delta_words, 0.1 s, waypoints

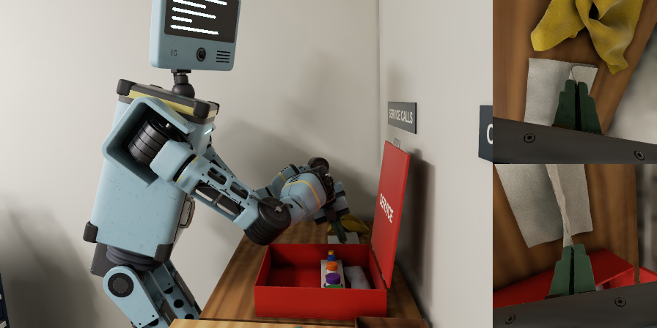R 278 442 1173, 36 93 -5, 92 -36 -18, 2. L 322 444 1404, 33 94 -6, 92 -34 -18, 2. Base. Camera 1285, -1 16 99, 100 6 0

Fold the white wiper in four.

R down 1 close 2 L right 1 up 1 open 1 B500500500
